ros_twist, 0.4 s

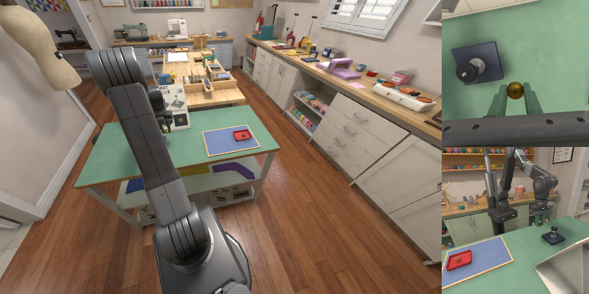R 640 -75 126, 0 0 -100, -33 -95 0, 26. Base. Camera -97 -39 675, 61 -33 -72, -47 -88 0

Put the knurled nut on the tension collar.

twist: {linear: {x: 0.101, y: 0.146, z: 0.046}, angular: {x: 0.01, y: -0.01, z: 0.37}}
gripper: {position: 0.022}
cmd_vel: {linear: {x: 0.000, y: 0.000}, angular: {z: 0.000}}
